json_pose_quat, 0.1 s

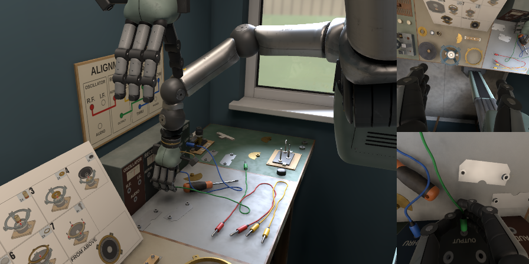R 588 -119 50, 10 -1 -100, 5 100 -1, 0, tips 0 -9 144, 23 -1 145, 0 9 146, -23 13 146. L 401 273 495, 0 0 -100, 0 -100 0, 126, tips 0 76 145, 23 -74 147, 0 -74 147, -23 -74 147. Base. Camera 139 767 622, 34 -87 -37, -93 -36 0
{"right": {"position": [0.588, -0.119, 0.050], "rotation": [0.048, 0.024, 0.999, -0.005], "gripper": 0.000, "thumb": [0.000, -0.009, 0.144], "index": [0.023, -0.001, 0.145], "middle": [0.000, 0.009, 0.146], "ring": [-0.023, 0.013, 0.146]}, "left": {"position": [0.401, 0.273, 0.495], "rotation": [0.001, 1.000, 0.001, 0.000], "gripper": 0.126, "thumb": [0.000, 0.076, 0.145], "index": [0.023, -0.074, 0.147], "middle": [0.000, -0.074, 0.147], "ring": [-0.023, -0.074, 0.147]}, "base": [0.000, 0.000, 0.000]}

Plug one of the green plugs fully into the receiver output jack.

{"right": {"position": [0.600, -0.120, 0.051], "rotation": [0.050, 0.026, 0.998, -0.004], "thumb": [0.000, 0.005, 0.137], "index": [0.023, -0.005, 0.143], "middle": [0.000, 0.000, 0.142], "ring": [-0.023, 0.005, 0.144]}, "left": {"position": [0.401, 0.273, 0.494], "rotation": [0.000, 1.000, 0.001, -0.001]}}
